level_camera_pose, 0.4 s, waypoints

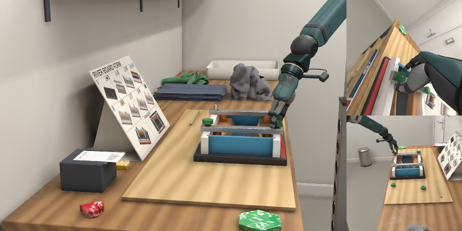R 295 347 1390, -21 97 13, -52 0 -86, 27, tips 15 18 124, 15 76 125, 6 44 74. Base. Camera 462, 0 23 97, 100 1 0
R574587597479597513448500414027t500500500i500500500m500500500 B500500500

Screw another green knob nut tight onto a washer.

R574587597479597512449500414019t500505500i500495500m499500500
